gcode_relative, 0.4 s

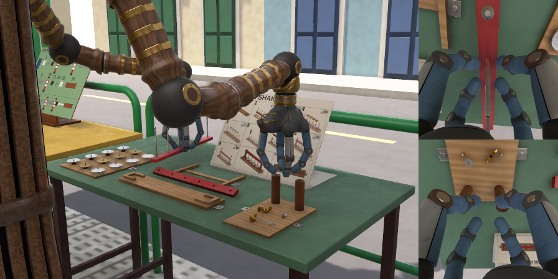R 537 -422 113, 0 0 -100, 71 70 0, 39, tips 0 -30 179, 29 0 179, 0 29 179, -29 0 179. L 688 131 56, 1 0 -100, -81 59 0, 39, tips 0 29 178, 29 -2 177, 2 -29 177, -28 1 177. Base. Camera -557 -1135 520, 72 65 -24, 67 -74 -2

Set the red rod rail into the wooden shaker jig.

T1 G91 G1 X0.0 Y0.0 Z0.0 A0.0 B0.0 C0.0 S39.8
T2 G91 G1 X-50.9 Y-37.1 Z3.7 A-0.2 B0.2 C15.2 S23.7
T2 M100 (index) -0.4 1.2 0.1
T2 M100 (middle) -1.0 0.0 0.0
